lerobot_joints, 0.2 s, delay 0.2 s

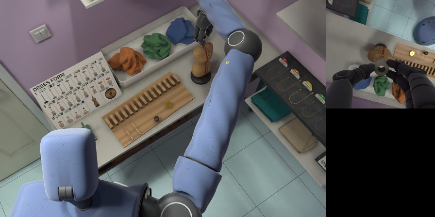R joints 103 17 -124 54 -72 27 -20, 1016 -239 364, -1 0 -100, -84 54 1, 26, tips 0 -25 176, 15 24 177, -15 24 177. Torso joints 912. Base. Camera -58 -271 1668, 44 12 -89, 16 -99 -5
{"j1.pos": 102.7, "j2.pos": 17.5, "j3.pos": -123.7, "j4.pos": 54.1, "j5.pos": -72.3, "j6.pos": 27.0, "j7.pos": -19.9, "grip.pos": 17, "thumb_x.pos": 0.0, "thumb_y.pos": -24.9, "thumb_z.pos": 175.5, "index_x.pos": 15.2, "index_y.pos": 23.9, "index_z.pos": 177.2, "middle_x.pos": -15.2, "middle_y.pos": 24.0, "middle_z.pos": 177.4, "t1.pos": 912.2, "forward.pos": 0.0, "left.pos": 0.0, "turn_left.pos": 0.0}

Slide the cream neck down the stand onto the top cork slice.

{"j1.pos": 101.6, "j2.pos": 17.8, "j3.pos": -123.5, "j4.pos": 54.4, "j5.pos": -71.5, "j6.pos": 26.2, "j7.pos": -19.6, "grip.pos": 8, "thumb_x.pos": 0.0, "thumb_y.pos": -18.0, "thumb_z.pos": 173.5, "index_x.pos": 15.2, "index_y.pos": 17.5, "index_z.pos": 175.3, "middle_x.pos": -15.2, "middle_y.pos": 17.6, "middle_z.pos": 175.5, "t1.pos": 912.3, "forward.pos": 0.0, "left.pos": 0.0, "turn_left.pos": 0.0}
